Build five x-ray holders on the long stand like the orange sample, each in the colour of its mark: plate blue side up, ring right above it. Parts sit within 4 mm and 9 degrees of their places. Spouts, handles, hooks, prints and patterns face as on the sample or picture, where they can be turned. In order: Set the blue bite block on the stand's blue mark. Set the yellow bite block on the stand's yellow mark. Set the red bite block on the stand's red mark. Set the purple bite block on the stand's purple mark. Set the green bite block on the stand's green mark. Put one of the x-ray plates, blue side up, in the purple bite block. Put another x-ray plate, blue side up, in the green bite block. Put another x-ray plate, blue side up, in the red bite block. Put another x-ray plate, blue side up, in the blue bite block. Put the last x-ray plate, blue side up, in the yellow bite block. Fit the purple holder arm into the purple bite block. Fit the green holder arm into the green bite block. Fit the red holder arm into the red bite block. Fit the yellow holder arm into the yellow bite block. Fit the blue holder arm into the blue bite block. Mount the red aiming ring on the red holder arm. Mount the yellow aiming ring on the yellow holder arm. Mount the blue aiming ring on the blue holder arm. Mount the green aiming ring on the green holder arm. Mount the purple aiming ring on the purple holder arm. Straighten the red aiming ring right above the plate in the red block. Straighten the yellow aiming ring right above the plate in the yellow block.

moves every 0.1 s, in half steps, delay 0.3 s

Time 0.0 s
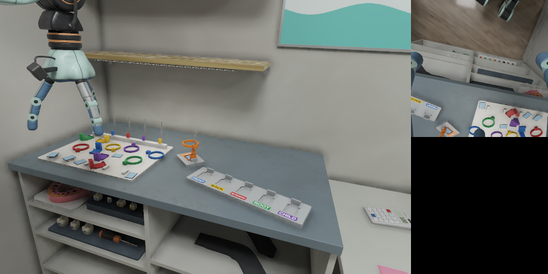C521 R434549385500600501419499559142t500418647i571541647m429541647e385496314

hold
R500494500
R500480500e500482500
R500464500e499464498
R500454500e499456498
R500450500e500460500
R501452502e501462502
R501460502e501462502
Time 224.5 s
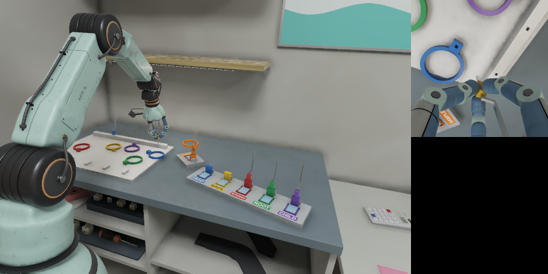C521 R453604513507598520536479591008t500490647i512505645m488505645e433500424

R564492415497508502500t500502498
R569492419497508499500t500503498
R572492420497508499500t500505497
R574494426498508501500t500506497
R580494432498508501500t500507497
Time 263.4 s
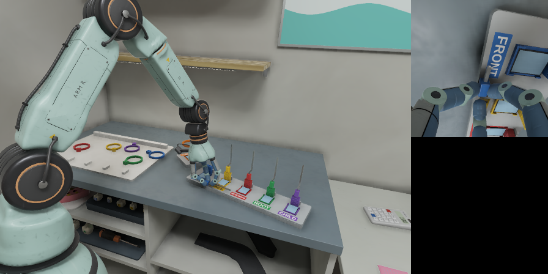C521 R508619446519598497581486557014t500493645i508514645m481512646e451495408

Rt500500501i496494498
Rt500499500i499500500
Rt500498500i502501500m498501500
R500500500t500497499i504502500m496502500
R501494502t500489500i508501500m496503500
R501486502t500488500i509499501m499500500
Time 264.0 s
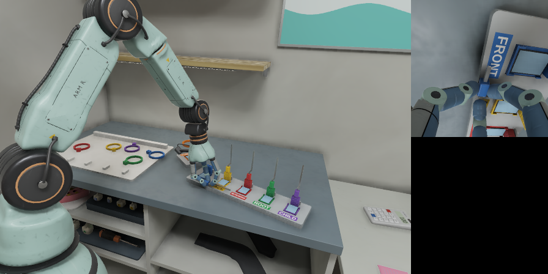C521 R508619446519598497581486557016t500491646i508514645m481512646e451495408

R500476500t500491501i506497501m503498500
R499472498i504496501
R500482500m503498500
R500496500498500501500
hold
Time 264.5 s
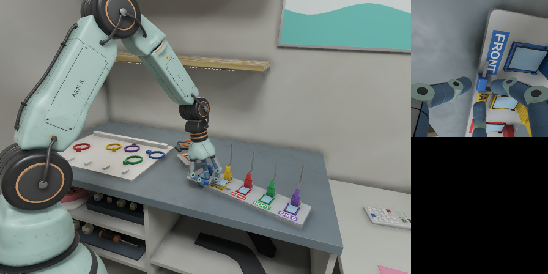C521 R508616446519598497581486557029t500479646i517514646m478513647e450494407

hold
R500492500503494505500t500503500i498498500m503498500
R500486500509488511500t500504499i494496498m506497498
R502490499513484516500t500502500i498498500m502499500
R502496499512482518500t500506497i492495496m508495496
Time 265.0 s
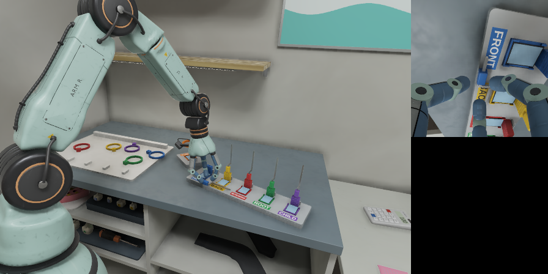C521 R508614446519598496581487557028t500478646i519511646m481511646e449493406

R502498499514480517500t500499501i501501501m499501501
R502498499515480516500t500505498i494497497m506496497
R502498499515480516500t500509496i489494494m511494494
R502498499517480515500t500498501i503502502m497502502
R502500499517480515500
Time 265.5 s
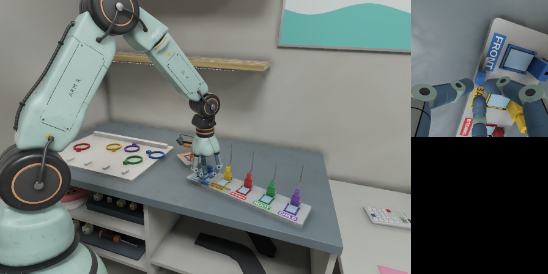C521 R508612447505600508573491567014t500483645i513507644m487507644e451493403

R502500499519480514500
R502500499519480514500
R502498499519480514500
R502498499520482513500
R502500499521482510500
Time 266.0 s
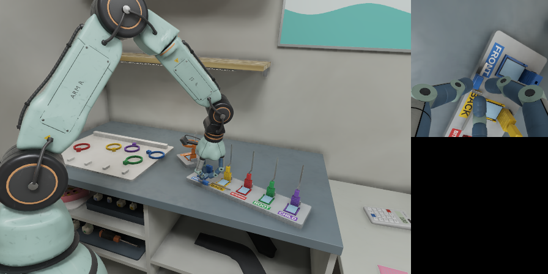C521 R508611447486596525559488580020t500481646i515509646m485509647e459495401

R502502499521482510500
R502500499522482512500
R502502499522482512500
R502504499523484509500
R502504499524484508500
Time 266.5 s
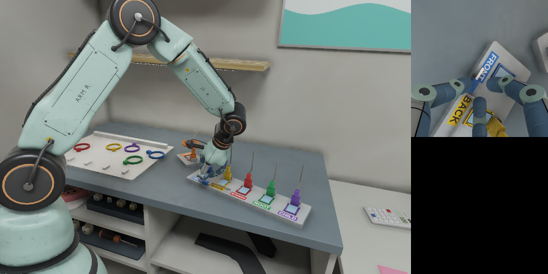C521 R508611447470587539546477586021t500481646i516510647m484509647e467499400

R499504498524484511500
R501506497524486511500
R502506499524486508500
R500510500523488506500
R500514500518492505500
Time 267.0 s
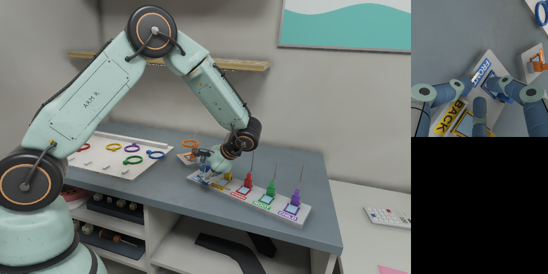C521 R508611447455573551535462586021t500481646i516510647m484509647e476506399

R500510500509496503500
R500502500503498501500
hold
hold
R499512503498504504500
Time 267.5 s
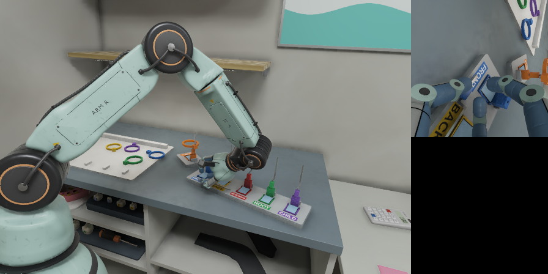C521 R508613447447563558530451582021t500481646i516510647m484509647e482511398

R499522506497506507500
R497522507
R496518505
R497512502
R500506500
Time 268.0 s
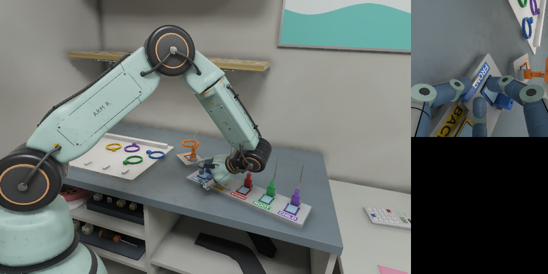C521 R507616448447562558533453581021t500481646i516510647m484509647e484514399

hold
hold
Rm498499500
hold
Rt500507500i504502500
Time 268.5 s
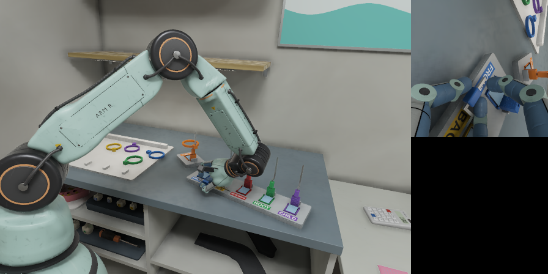C521 R507618448447562558533452581021t500481646i516510647m485510646e484515399

Rm508494497
Rt500506500
hold
Rt500504499
Rt500507498
Rt500510497
Rt500511496
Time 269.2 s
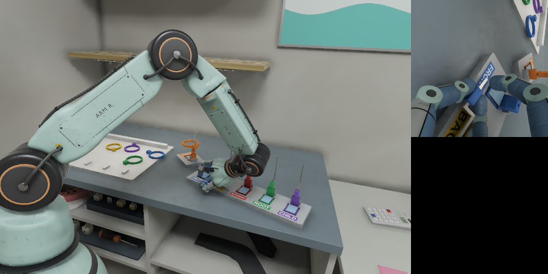C521 R507619448447562558533452581017t500485647i520511647m490507645e484515399

Rt500511496
Rt500509495
hold
hold
R499478498
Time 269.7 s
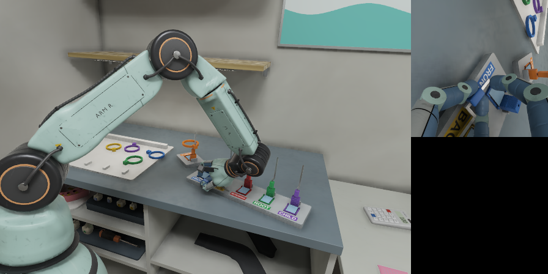C521 R507619448447562558533453581016t500490647i520512647m489510646e484515399

R495456496498500497500
R491450494491500487500
R491452494483500478500
R490464499478500474500
R492474505478500474500
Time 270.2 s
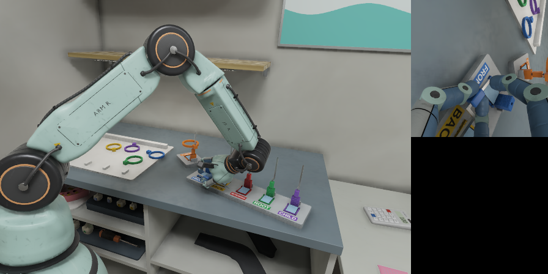C521 R507614448448563558533453582016t500491646i520512647m488511646e482511399

R492482513478500474500
R493488514479500471500
R491490515479500471500
R491492515477500472500
R492492517477500472500
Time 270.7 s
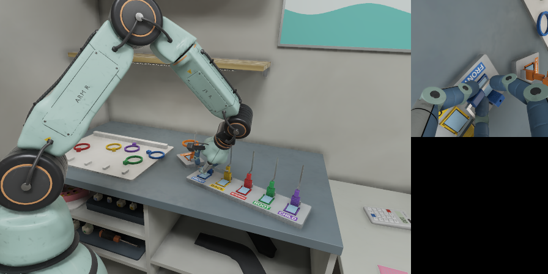C521 R504605448468585543522463590016t500491646i520512647m488511646e461495398

R492492517477498472500
R489492517477498472500
R489492517479500471500
R492492517480500473500
R492494517478500474500
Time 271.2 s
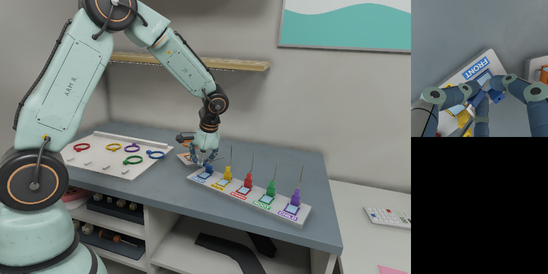C521 R503603452492597523514478597016t500491646i520512647m488511646e448490400

R492496517478500474500
R493494519477500472500
R498496518477500472500
R501500521477500472500
R505504518477500472500
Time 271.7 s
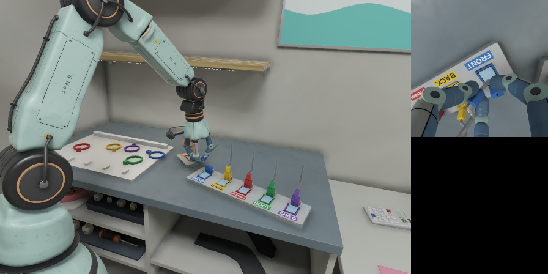C521 R501602456518598503510495599016t500491646i520512647m488511646e442489403

R506506517477500472500
R508506519477500472500
R511506521478500474500
R514510525477500472500
R517514530478500474500
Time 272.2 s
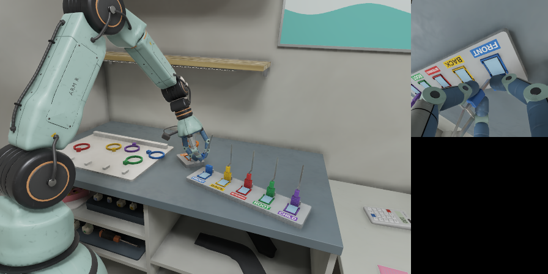C521 R502602461543589482511514598016t500491646i520512647m488511646e441495414

R518516531485500481500
R519516529493500490500
R513510516
hold
hold
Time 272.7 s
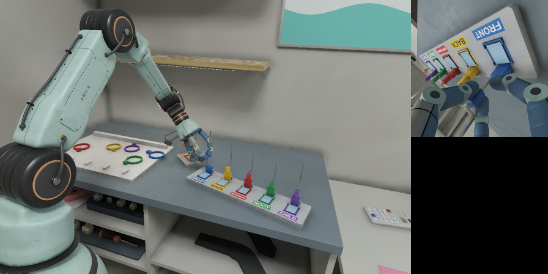C521 R507605468560573468517528594016t500491646i520512647m488511646e443505427

hold
R500506500500496500500
R502510499500494500500
R501510497
R499506498
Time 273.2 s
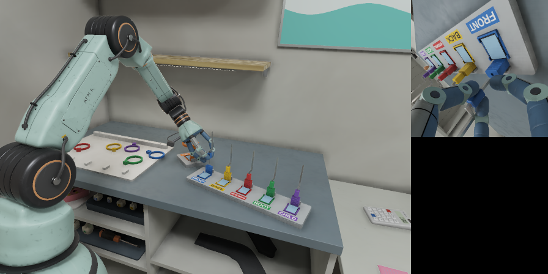C521 R508606469561573468516528594016t500491646i520512647m488511646e443506428

hold
hold
hold
R501502502
R501504502
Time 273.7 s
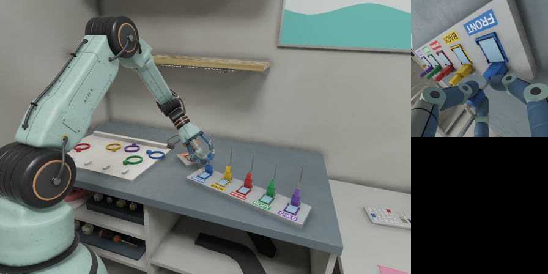C521 R508608469561573469514528595016t500491646i520512647m488511646e443506428

R500506500
R500508500
hold
hold
hold
R500502500
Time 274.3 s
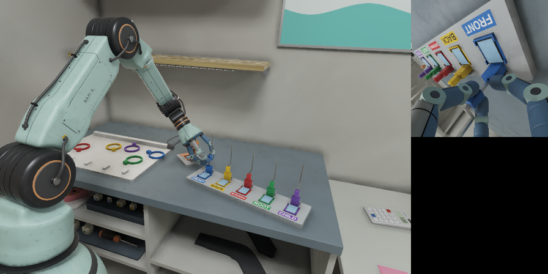C521 R508608469562573469514528595016t500491646i520512647m487511646e444507428

hold
R500502500
R499502498
hold
hold
hold
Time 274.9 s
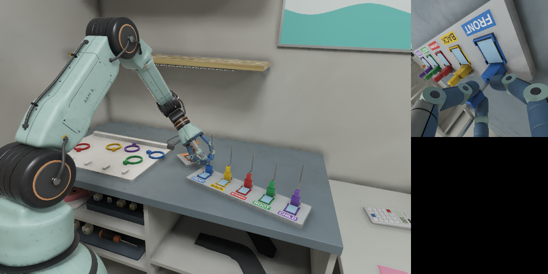C521 R508608469561573469514528595016t500491646i520512647m487511646e444507428

R500498500
R500496500
R500496500
hold
hold
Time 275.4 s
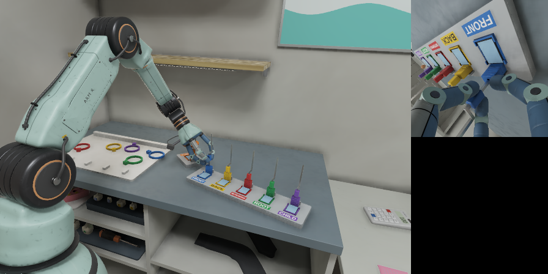C521 R508608469561573469514528595016t500491646i520512647m487511646e443506428

hold
Rt500498502i501501500m509491495
Rt500497503m509490494
Rt500497503
Rt500502500
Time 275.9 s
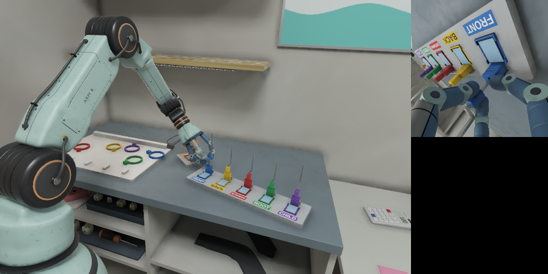C521 R508608469561573469514528595016t500491646i520512647m488511646e443506428

Rt500508496m506493496
Rt500512493m506493496
Rt500513492m506493495
hold
Rt500505498
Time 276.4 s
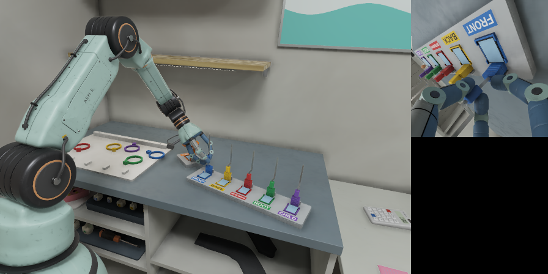C521 R508608469561573469514528595016t500486649i521512647m493507643e443506428

Rt500506498
Rt500509498
Rt500513496
Rt500514495
Rt500517492
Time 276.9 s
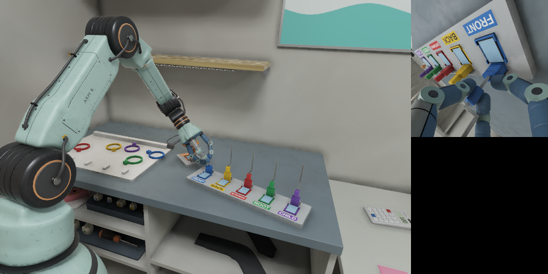C521 R508608469561573469514528595015t500487648i521512647m495509643e443506428

Rt500519490
Rt500519488
hold
Rt500516489
hold
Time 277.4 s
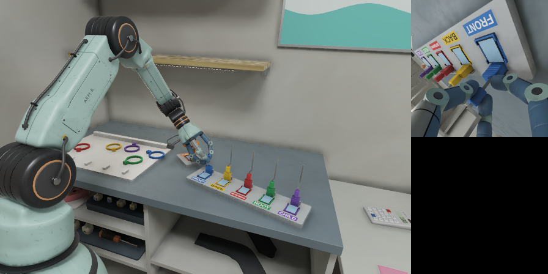C521 R508608469561573469514528595015t500492647i521512647m494513643e443506428

hold
hold
hold
Rt500497502m495503500
Rt500496503m495503499
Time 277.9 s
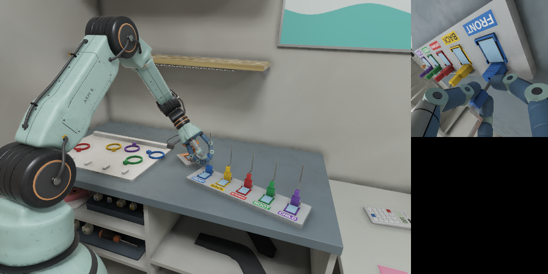C521 R508608469561573469514528595015t500493646i521512647m493514644e443506428

Rt500495503m495503499
Rt500498502m496502499
Rt500501499m498497502
Rt500503498m501492502
Rm502491501
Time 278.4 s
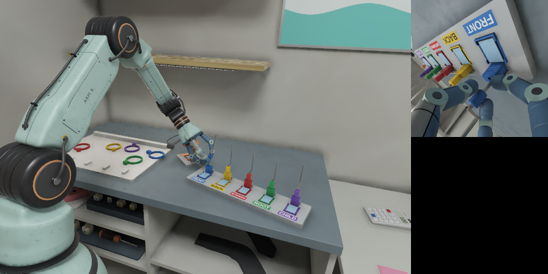C521 R508608469561573469514528595021t500489648i521512647m488517643e443506428

Rm501494501
Rm499497502
hold
hold
hold
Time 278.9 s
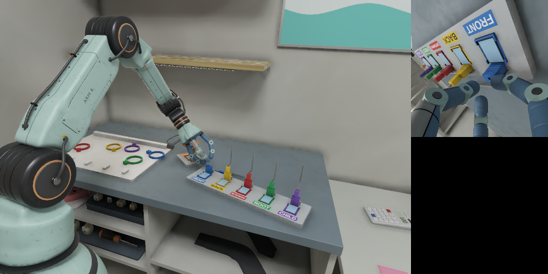C521 R508608469561573469514528595016t500492647i521512647m487509645e443506428

hold
R501480497t500492500i495497500m497501500
R505462497t500480500i503502500m489506500
R522468500508506505500t500482500i504502500
R539486505517512511500
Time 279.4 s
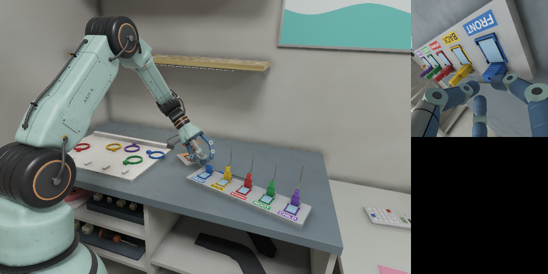C521 R508606469561573469514529595017t500490647i520512647m486508647e443505427

R540500507520516513500
R530508506520516513500
R525508505520518513500
R525508505521518515500
R525508505520518516500
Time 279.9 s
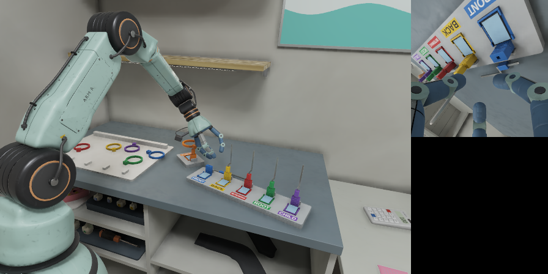C521 R515603470553581473521518596039t500472647i524514647m476514647e446504424

R524508504520518516500
R525508505519518514500
R525508505517520515500
R524508504516520518500
R524508504516520518500
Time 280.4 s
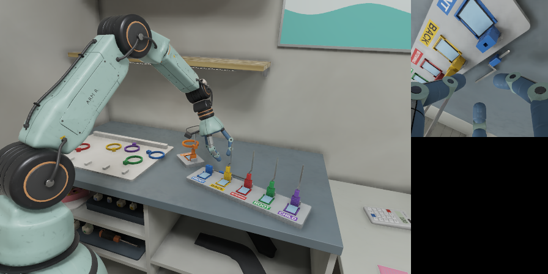C521 R522605472535592483538503592039t500472647i524514647m476514647e454506422

R524510504515520516500
R525510505514520517500
R527510504514522517500
R529512505514522517500
R529522505512520518500
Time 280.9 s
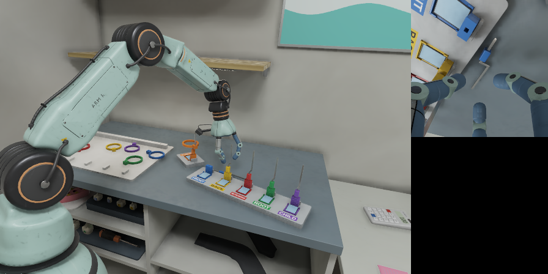C521 R528608474516598491555498583039t500472647i524514647m476514647e463511422

R528530506511516517500
R520534506507510510500
R511534502502504503500
R502520499
R500506500
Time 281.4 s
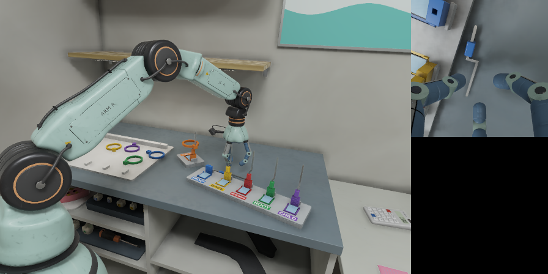C521 R535613475501600500568500573039t500472647i524514647m476514647e472519422

R500500500500500500500
hold
R500502500
R498512501
R495524503
R497528502
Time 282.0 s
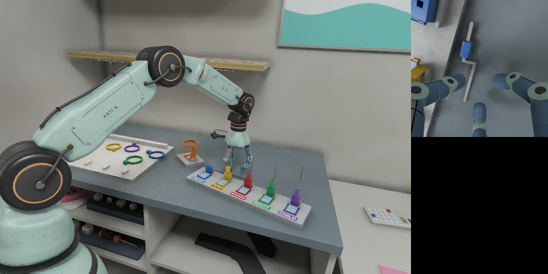C521 R535617476500600500569500573039t500472647i524514647m476514647e474523423

R498522501
R499512506
R499504510
R500502512
R501502516
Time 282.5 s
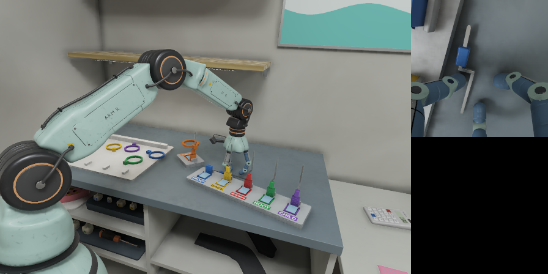C521 R535623476500600500569500573039t500472647i524514647m476514647e475525424

R500502522
R496500524
R496500527
R496502527
R496502524
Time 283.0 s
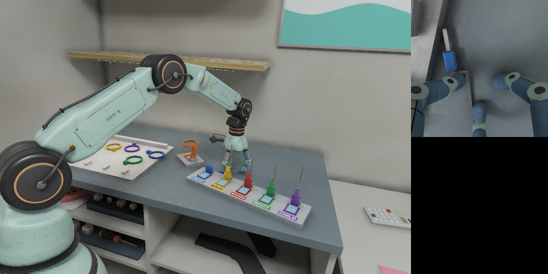C521 R534623481500600500569500573039t500472647i524513647m476514647e475528427

R495500522
R495498515
R499494506
R502482499
R502472496
